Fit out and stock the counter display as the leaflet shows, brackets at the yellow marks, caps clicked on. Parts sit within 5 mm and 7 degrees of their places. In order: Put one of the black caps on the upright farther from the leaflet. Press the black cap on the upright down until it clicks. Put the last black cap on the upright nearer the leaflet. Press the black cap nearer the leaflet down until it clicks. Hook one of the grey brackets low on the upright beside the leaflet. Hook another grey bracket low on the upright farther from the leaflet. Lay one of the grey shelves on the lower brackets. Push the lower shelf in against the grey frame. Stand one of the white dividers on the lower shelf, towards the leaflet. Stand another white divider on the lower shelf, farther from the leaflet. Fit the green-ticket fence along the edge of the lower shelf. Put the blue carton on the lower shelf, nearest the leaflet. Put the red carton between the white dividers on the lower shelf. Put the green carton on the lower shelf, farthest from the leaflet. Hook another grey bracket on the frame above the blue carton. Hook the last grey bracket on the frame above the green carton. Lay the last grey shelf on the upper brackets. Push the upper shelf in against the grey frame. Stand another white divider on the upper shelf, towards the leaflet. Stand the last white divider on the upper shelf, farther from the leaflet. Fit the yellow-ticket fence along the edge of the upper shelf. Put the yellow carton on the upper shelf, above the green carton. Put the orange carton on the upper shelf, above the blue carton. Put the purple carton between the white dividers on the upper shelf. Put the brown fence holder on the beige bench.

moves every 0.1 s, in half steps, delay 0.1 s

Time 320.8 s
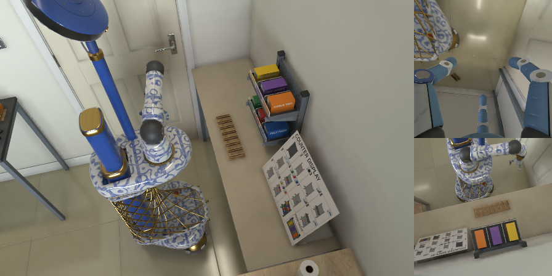C552 R395889592500600500516500599104t500440647i551530647m448530647e419754560

R500546500e498546502
R500540498e500540500
R500540498e500540500
R500538500e500538500
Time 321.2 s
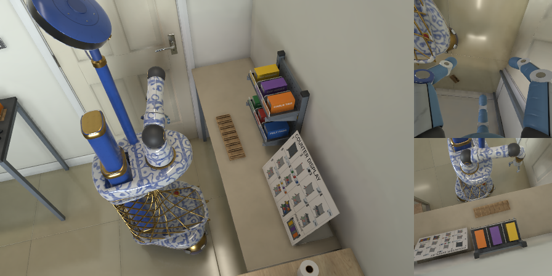C552 R395899592500600500516500599104t500440647i551530647m448530647e418764561

R500536500e500536500
R500534500e500536500
R500538500e500540500
R500540500e500540500
